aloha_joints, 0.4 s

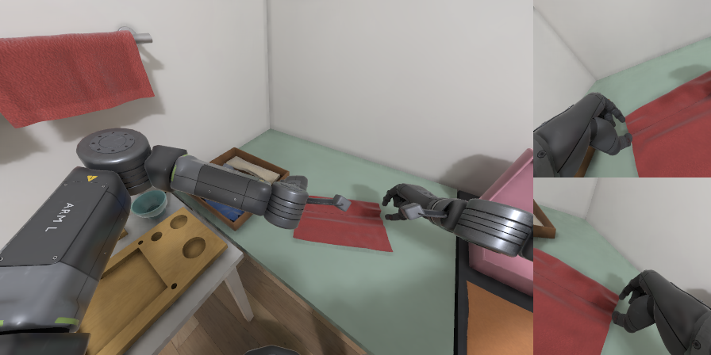R joints 110 67 -110 121 39 -46 77, 547 -243 846, 26 16 -95, 96 5 27, 13, tips 15 27 124, 15 67 125, 7 44 74, -10 40 66, -21 39 59. L joints 108 22 -105 114 37 -78 109, 537 -2 846, 26 -13 -96, -97 -5 -25, 12, tips 15 -27 124, 15 -67 126, 6 -43 74, -10 -41 66, -21 -39 60. Torso joints 173. Base. Head 12 32. Camera 172 16 1261, 73 17 -66, 20 -98 -4
[1.881, 0.385, -1.838, 1.996, 0.654, -1.361, 1.906, 0.13, 0.015, -0.027, 0.124, 0.015, -0.067, 0.126, 0.006, -0.043, 0.074, -0.010, -0.041, 0.066, -0.021, -0.039, 0.060, 1.926, 1.177, -1.920, 2.116, 0.683, -0.799, 1.346, 0.14, 0.015, 0.027, 0.124, 0.015, 0.067, 0.125, 0.007, 0.044, 0.074, -0.010, 0.040, 0.066, -0.021, 0.039, 0.059, 0.173, 0.000, 0.000, 0.000, 0.202, 0.550]

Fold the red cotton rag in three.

[1.847, 0.355, -1.880, 1.948, 0.557, -1.343, 1.938, 0.13, 0.015, -0.027, 0.125, 0.015, -0.067, 0.126, 0.006, -0.043, 0.074, -0.010, -0.041, 0.066, -0.021, -0.039, 0.060, 1.844, 1.146, -1.907, 2.084, 0.527, -0.768, 1.445, 0.14, 0.015, 0.027, 0.124, 0.014, 0.067, 0.126, 0.007, 0.044, 0.074, -0.010, 0.040, 0.066, -0.021, 0.039, 0.059, 0.175, 0.000, 0.000, 0.000, 0.202, 0.550]
